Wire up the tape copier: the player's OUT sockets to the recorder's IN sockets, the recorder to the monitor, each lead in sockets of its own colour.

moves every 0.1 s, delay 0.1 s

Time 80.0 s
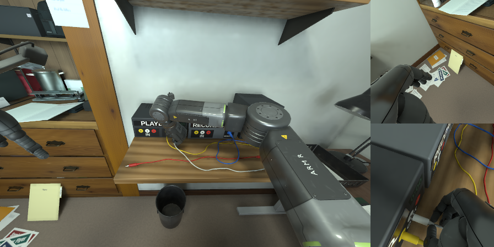C531 R491594369464584540593538505000t517537606i518556608m507543574r490540566l478539560e555541318 L415551298504598517598500481096t515512623i521394624m504394625r487393622l472396602e390508223 E480522

Rt500498499i500498499
Rt501508495i502491494m500500499r500500498l500500498
Rt502516490i503485489m500500497r500500497l501500497
R501499501t503519489i504483488m500500497r500500497
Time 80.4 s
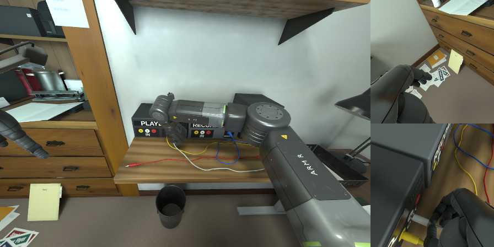C531 R491594369464584540593537505000t517537605i519553607m507543573r490541565l478539559e555541318 L415551298503598517598500481096t515512623i521394624m504394625r487393622l472396602e390508223 E480522

R502499504m500500497r500500497l501501497
R502500508t502516490i503484489m500500497r500500497
R503500511500501501500t503518489i504482488m500500497r500500497l501500498
R503501513m500500497r500500497l500500498
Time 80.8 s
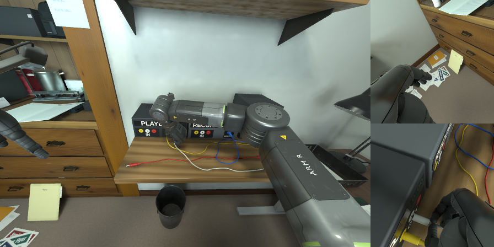C531 R491594370464584540593537505000t516538605i519554608m507543569r490540561l479540555e555541319 L415551298504598517598500481096t515512623i521394624m504394625r487393622l472396602e390508223 E480522

R504500515501502500500m500500497l500500498
R504501515m500500497r500501497l500500498
R505501515
R505501515501501501500m500501498l500501498
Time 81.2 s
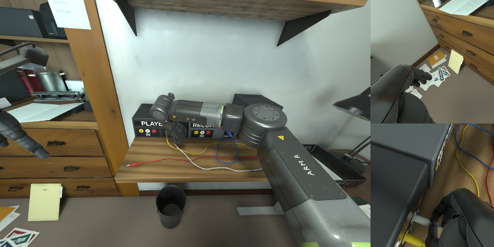C531 R491595373464584540593537504000t516538606i519553608m507543565r490541558l479540553e554542321 L415551298504598518598500482096t515512623i521394624m504394625r487393622l472396602e390508225 E480522

Rr499501498l500501499
hold
Rm500501499r500501499l500501499
R505501517
R506501520
hold
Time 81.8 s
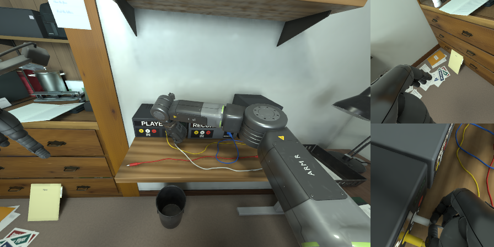C531 R491595373464584540592538504000t516538605i519553607m507545563r490542556l478541551e554542321 L415551299504598518598500482096t515512623i521394624m504394625r487393622l472396602e390508225 E480522

R506501521
hold
hold
R505501517t504517490i504483489r499501500l500500501
R505500514t503510494i502491494m500499504r500500503l501499502
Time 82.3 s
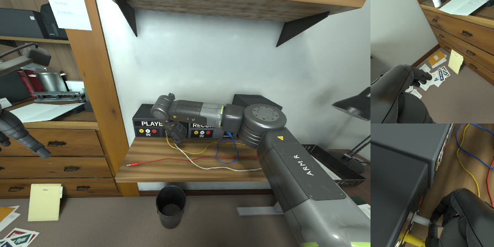C531 R491595373464584540592538504000t516538605i519553607m507545563r490542556l478541551e554542321 L415551299504598518598500482096t515512623i521394624m504394625r487393622l472396602e390508226 E480522

R504500511500501500500t502499500i500503499m500498507r500499504l501498505
R503500508500500500500t502494502i499508501m500499506r500498508l501498507
R503499504t502494502i499509501m500500504r500499504l500499506
R503498501499500500500t501495502i498509503
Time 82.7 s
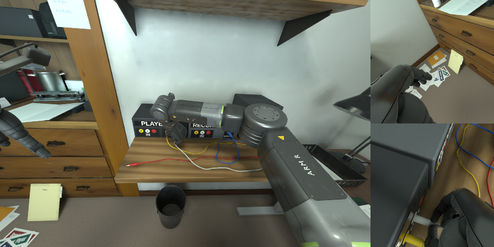C531 R491594373464584541593538504001t517534606i519558607m507543569r490541562l479539557e555542320 L415551298504598517598500481096t515512623i521394624m504394625r487393622l472396602e390508224 E480522

R501496494t502497501i500503501m499500502r500500502l500500502
R502492492499499500500m499500504
R504489489t501499500i500499500m500500502
R506487487t500501499m500500502r500500502
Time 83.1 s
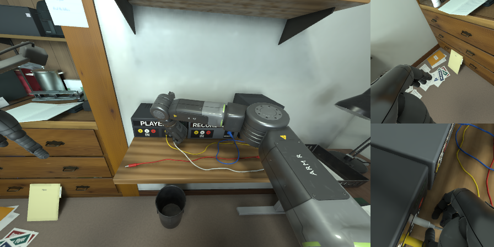C531 R492593370464584539593538504008t518530607i518563608m506543573r490541565l478539560e556540318 L415551298504598517598500481096t515512623i521394624m504394625r487393622l472396602e390508222 E480522

R506483482501497500500t500502499
R504482479501493499500
R498486480502488498500
R492491484503483497500t499501500
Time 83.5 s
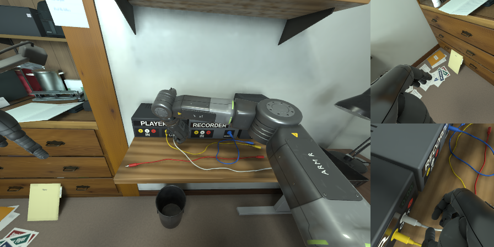C531 R493587363462584538592537511006t518532606i518563608m506543574r490541566l479539560e561536317 L415551298504598517598500481096t515512623i521394624m504394625r487393622l472396602e389508223 E480522

R489494486503481496500
R489493487503480496500
R489494487503480496500
R489494487504480497500
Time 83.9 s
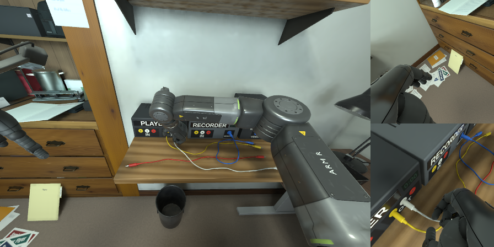C531 R489585358458585532589532533005t517533606i518563608m506543574r490541566l479539560e562535317 L415551298504598517598500481096t515512623i521394624m504394625r487393622l472396602e390508223 E480522

R488496487504480497500
R488496488503481497500
R488497488503481496500
R489497489503481496500e502494497
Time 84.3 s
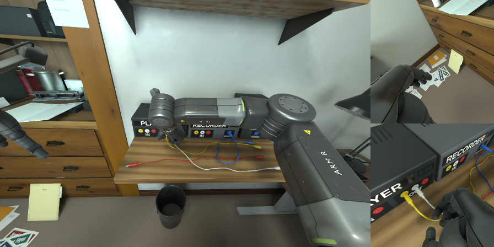C531 R484583352454586524577525558005t517533606i518563608m506543574r490541566l479539560e563534316 L415551298503598517598500481096t515512623i521394624m504394625r487393622l472396602e389508223 E480522

R489498489504480496500e503497499
R489498490503480497500e505499499
R489500490503480497500
R488499490503480497500
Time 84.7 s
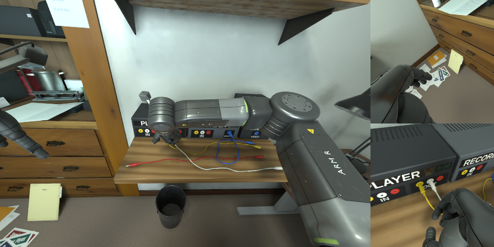C531 R479582348454587515559518578005t517533606i518563608m506543574r490541566l479539560e564532316 L415551298504598517598500481096t515512623i521394624m504394625r487393622l472396602e390508223 E480522

R488499490504481497500
R488499490504480497500
R488501490503480496500
R488503490503481496500
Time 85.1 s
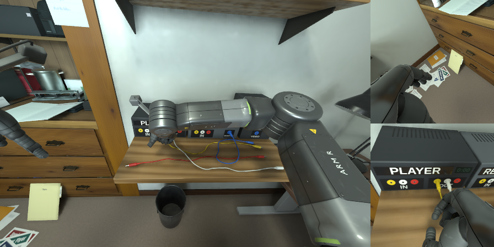C531 R473583343455589505532511594005t517533606i518563608m506543574r490541566l479539560e565533315 L415550298504598517598500481096t515512623i521394624m504394625r487393622l472396602e390507223 E480522

R488506489503481497500
R488509488504480497500
R488512489504480497500
R488514489503481497500
